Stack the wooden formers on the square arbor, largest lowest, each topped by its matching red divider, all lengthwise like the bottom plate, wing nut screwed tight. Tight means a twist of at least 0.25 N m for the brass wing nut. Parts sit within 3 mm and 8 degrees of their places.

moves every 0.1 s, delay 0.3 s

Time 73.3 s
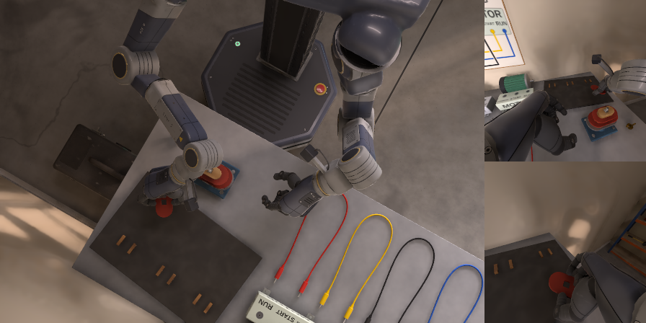C584 R454838260506591460401500485023t517521607i517572608m506545563r490543556l478542551e434818343 L517811267451582529549498587025t515481624i515425626m507456574r490460566l478461560e571837309

R518485513500481500500t500504499l500500501e490500509
R517486513500481500500r500499501e491500509
R517486513500482499500e491499508
R518487514500482499500
R518488514500481500500
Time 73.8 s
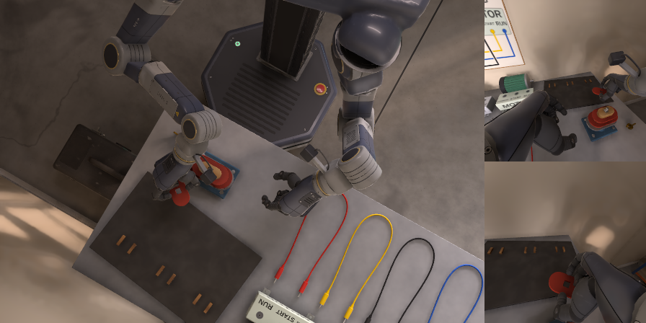C584 R463831266518591464411499454023t517521607i517573608m506545563r490543556l478542551e428818348 L517811267451582529549498587025t515481624i515425626m507456574r490460566l478461560e571837309

R518490513500481500500
R519493513500481500500
R519495514500482500500
R518497513500483499500e494500507
R516499511500485499500e494499506
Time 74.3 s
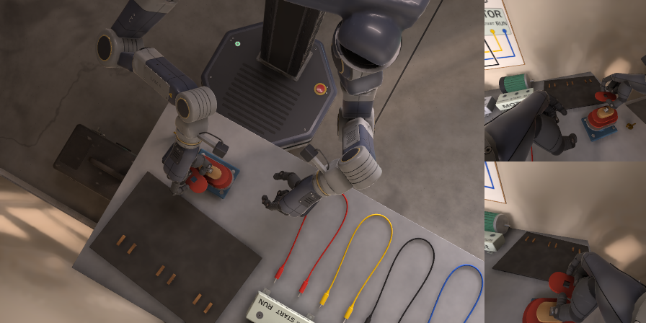C584 R474826273530591473433500426023t517521607i517573608m506545563r490542557l478542552e425818352 L517811267451582529549498587025t515481624i515425626m507456574r490460566l478461560e571837309

R510500508500490500500t500505498i500494498m500500501l501500500
R506500505500495500500t500504499i500495499
hold
hold
hold
